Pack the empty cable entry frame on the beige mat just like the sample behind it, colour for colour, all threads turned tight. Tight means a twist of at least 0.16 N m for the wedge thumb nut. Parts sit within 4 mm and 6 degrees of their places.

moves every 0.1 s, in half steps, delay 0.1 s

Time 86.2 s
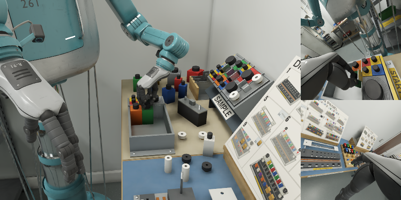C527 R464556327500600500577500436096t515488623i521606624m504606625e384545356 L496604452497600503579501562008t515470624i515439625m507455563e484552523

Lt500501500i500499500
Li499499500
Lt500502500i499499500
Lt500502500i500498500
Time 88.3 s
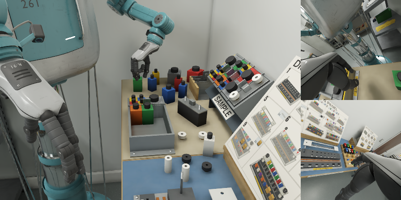C527 R464556327500600500577500436096t515488623i521606624m504606625e384545356 L489595496499600500574501567013t515473624i515433626m506457574e466532559

L483500601501494497500e428464530
L484502598e419488512
L486512580500496500500e431510494
L489522556e452520486
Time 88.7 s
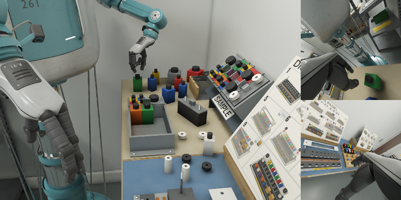C527 R464556327500600500577500436096t515488623i521606624m504606625e384545356 L486595517500600499571500570013t515473624i515433626m506457574e450525565

L494518528e477514490
L499508509502500499500e492506495
hold
hold
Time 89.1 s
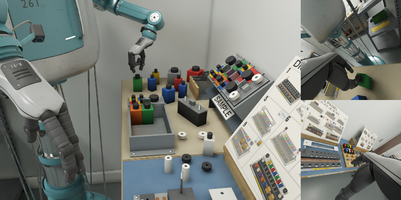C527 R464556327500600500577500436096t515488623i521606624m504606625e384545356 L485598522500600499571500571013t515473624i515433626m506457574e444528563

hold
hold
Le492514490
Le478540472
L500500500e469558454
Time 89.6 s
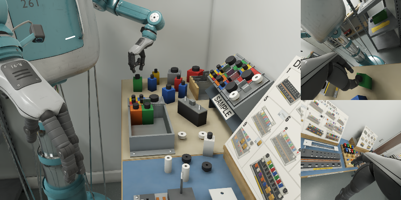C527 R464556327500600500577500436096t515488623i521606624m504606625e384545356 L485598522500600500571500571013t515473624i515433626m506457574e443529562

Le472564444
Le477560440
Le483556440
Le492536458
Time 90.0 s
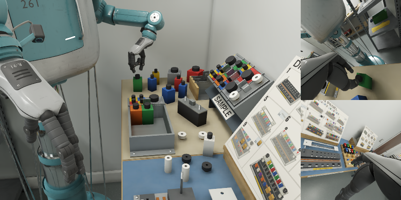C527 R464556327500600500577500436096t515488623i521606624m504606625e384545356 L485598522500600499571500571013t515473624i515433626m506457574e437544548

hold
hold
L500502500
L500514500t500504500i499496499e504492509
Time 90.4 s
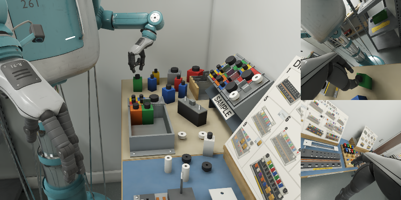C527 R464556327500600500577500436096t515488623i521606624m504606625e384545356 L485598522500600499571500571013t515473624i515433626m506457574e436546546

L500528500503500501500e507486519
L500534500i500497500e510482522
L500530500e510484520
L500518500e505490513
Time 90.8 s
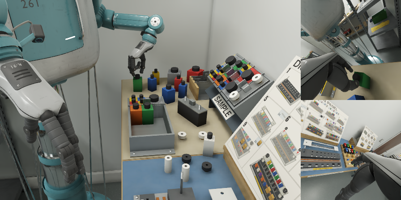C527 R464556327500600500577500436096t515488623i521606624m504606625e384545356 L485603522500600501571500571018t515477624i515430625m506456574e438543550

hold
hold
hold
Lt501495500i500506500
hold
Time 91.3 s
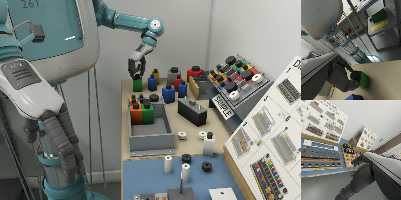C527 R464556327500600500577500436096t515488623i521606624m504606625e384545356 L485605522500600501571500571019t515477624i515430626m506456574e439542551

Lt501495500i500506500
Lt500496500i500506500
Lt500496500i500506500
Li500501499
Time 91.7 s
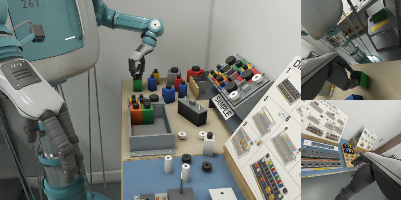C527 R464556327500600500577500436096t515488623i521606624m504606625e384545356 L485605522500600501571500571010t515471624i515436626m506456574e438542551

Lt500496499i501506498
Lt501489497i502513496m500500497
Lt501482494i503520493
Lt501481494i503520493m500500497
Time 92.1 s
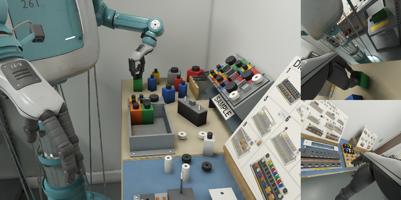C527 R464556327500600500577500436096t515488623i521606624m504606625e384545356 L485605522500600501571500571008t516470624i516439625m506456572e438542551

L500484500t501480494i503520493m500500497e501488513
L499458498t502481494m500500497e503470529
L505430490t502483495i503517494m500500497e511456541
L509412473t501489497i502511497m500500497e521458539
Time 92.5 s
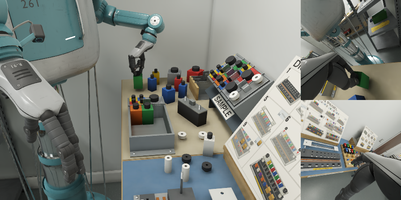C527 R464556327500600500577500436096t515488623i521606624m504606625e384545356 L485597522500600501571499571008t515470624i515439626m506456569e440537555

L516414453498498501500t501487496i502513496m500500497e533474526
L523430431498496501500t501485495i502515495m500500497e552484519
L527452415500496500500t502483495i503517494m500500497e567498506
L530472405500496500500t502481494i504519493m500500497
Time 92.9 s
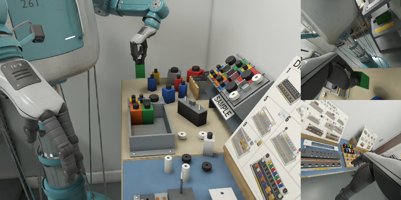C527 R464556327500600500577500436096t515488623i521606624m504606625e384545356 L489583511500600501570499572008t515470624i515439626m506456566e446533559

L532488400498494501500i504520492
L533496397m500499498
L534500399498496501500i501520492
L534500399497496499500
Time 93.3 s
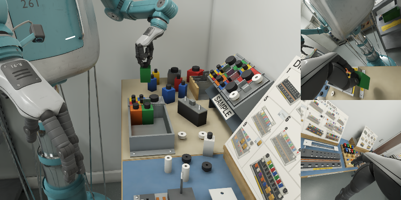C527 R464556327500600500577500436096t515488623i521606624m504606625e384545356 L495580490500600501568500574008t515470624i518439626m506455563e463538555

L535500396499494498500e568536433
L535500396e564536422
L533500397498496501500e558532418
L531502398498496501500e551528414
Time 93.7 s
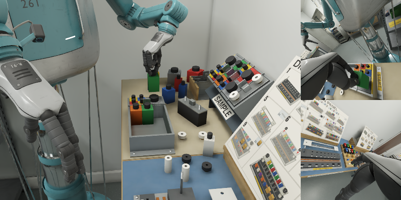C527 R464556327500600500577500436096t515488623i521606624m504606625e384545356 L503581468500600501565499576008t515470624i515439625m506455563e478545541

L527514415497496499500
L519534443
L508538471
L503520490
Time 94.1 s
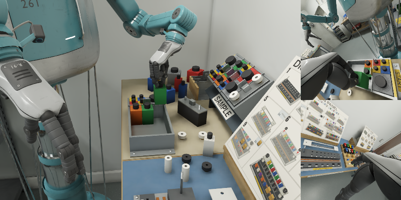C527 R464556327500600500577500436096t515488623i521606624m504606625e384545356 L508585453500600501564500577008t515470624i515439625m506455563e486549526

hold
L500500500
L500500500500498500500
hold
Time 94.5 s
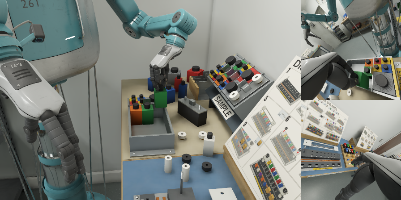C527 R464556327500600500577500436096t515488623i521606624m504606625e384545356 L508587452500600500563500578008t515470624i515439625m506455563e485550525

hold
hold
L499504503501504502500
L498510505
L497512503501504502500
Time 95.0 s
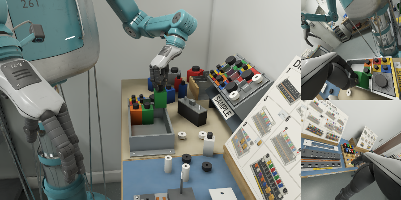C527 R464556327500600500577500436096t515488623i521606624m504606625e384545356 L507588453499600500564500577008t515470624i515439625m506455563e485550525

L494514502
L494514500
L494518502
L498524501
